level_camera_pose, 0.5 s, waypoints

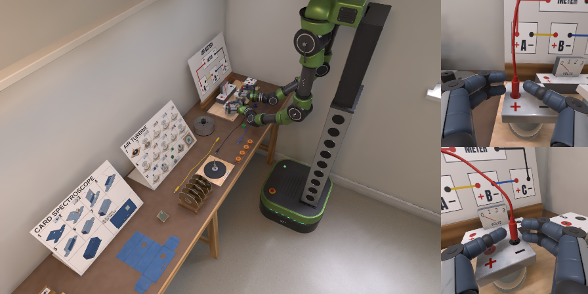R 117 1217 1668, -66 2 76, 76 3 65, 21, tips 0 -20 128, 12 18 131, -12 18 130. L 19 1215 1498, -87 2 49, 49 8 87, 24, tips 0 21 129, 12 -20 131, -12 -20 130. Base. Camera 2138, -2 73 68, 100 2 0
R529804667434502576576503565021t500500500i500500500m500500500 L505804625413502549549508587024t500500500i500500500m500500500 B500500500

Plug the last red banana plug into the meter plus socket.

R529804667440504580580501560024t500500501i500502500m500502500 L507804623413502549549508587025
